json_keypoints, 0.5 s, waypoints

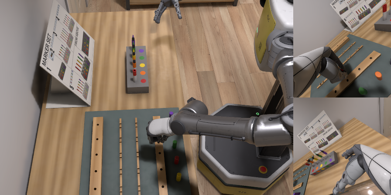R 525 -186 140, -2 90 -43, 91 -16 -38, 104, tips 9 -10 133, 25 112 135, 6 113 135, -11 113 131. L 500 464 85, 0 0 -100, -100 0 0, 2, tips 16 -36 134, 18 -61 135, 7 -47 72, -11 -45 64. Base. Camera 460 1104 1145, 8 -62 -78, -99 -13 0
{"right": {"points": [527.4, -294.2, 191.0, 469.0, -175.8, 163.1, 581.9, -195.7, 116.5], "thumb": [8.8, -10.0, 133.1], "index": [24.8, 112.3, 134.9], "middle": [6.5, 112.7, 135.3], "ring": [-11.4, 113.1, 131.3]}, "left": {"points": [499.7, 463.7, 205.3, 489.4, 463.7, 85.3, 511.0, 463.7, 85.4], "thumb": [16.2, -36.2, 134.2], "index": [17.6, -60.6, 135.2], "middle": [6.9, -47.3, 72.1], "ring": [-10.8, -45.1, 64.2]}, "base": [0.0, 0.0, 0.000]}

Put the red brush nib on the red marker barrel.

{"right": {"points": [528.4, -294.7, 190.4, 470.0, -176.1, 162.5, 582.9, -196.1, 115.9], "index": [24.9, 112.2, 134.9], "middle": [6.5, 112.7, 135.4], "ring": [-11.4, 113.0, 131.4]}, "left": {"points": [547.0, 358.7, 246.0, 537.0, 359.5, 126.0, 556.9, 358.0, 126.0], "thumb": [16.2, -41.5, 133.2], "index": [17.6, -57.6, 135.2], "middle": [6.9, -47.3, 73.0], "ring": [-10.8, -45.3, 64.5]}}
